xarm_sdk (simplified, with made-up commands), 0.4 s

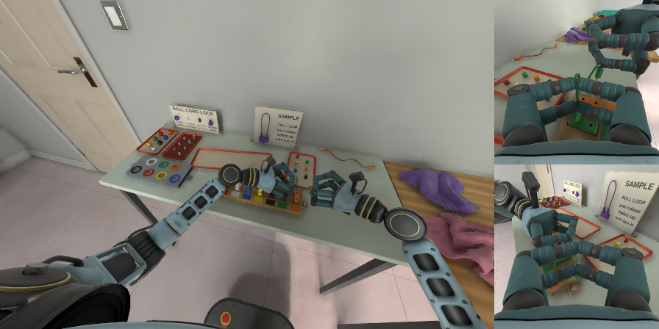R 486 -103 111, 54 80 -24, 83 -56 0, 0, tips 19 -3 109, 19 6 111, -19 5 110, -19 -6 110. L 505 -59 80, 29 -92 -25, -95 -30 0, 0, tips 19 5 109, 19 -7 109, -19 -6 108, -19 6 108. Base. Camera 130 18 513, 69 16 -71, 22 -97 0
right.set_servo_cartesian([486.2, -103.4, 111.4, -179.9, -75.9, 55.9])
right.set_gripper_position(0)
right.move_thumb(18.6, -2.9, 109.4)
right.move_index(18.6, 6.0, 111.0)
right.move_middle(-18.6, 5.3, 110.0)
right.move_ring(-18.6, -5.6, 110.3)
left.set_servo_cartesian([504.6, -59.1, 80.4, -179.4, -75.8, -73.2])
left.set_gripper_position(0)
left.move_thumb(18.6, 4.9, 108.6)
left.move_index(18.6, -6.9, 109.0)
left.move_middle(-18.6, -5.7, 108.2)
left.move_ring(-18.6, 5.7, 108.5)
base.move(0.0, 0.0, 0.0)

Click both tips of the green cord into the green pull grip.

right.set_servo_cartesian([486.3, -103.3, 111.4, -179.9, -75.9, 55.9])
right.move_thumb(18.6, 11.1, 95.6)
right.move_index(18.6, -15.6, 88.2)
right.move_middle(-18.6, -14.6, 88.9)
right.move_ring(-18.6, 14.8, 88.6)
left.set_servo_cartesian([507.1, -57.5, 72.8, -179.3, -75.8, -73.3])
left.set_gripper_position(2)
left.move_thumb(18.6, -3.1, 102.7)
left.move_index(18.6, 5.1, 98.9)
left.move_middle(-18.6, 6.3, 99.2)
left.move_ring(-18.6, -6.3, 99.5)
base.move(0.1, 0.0, 0.0)
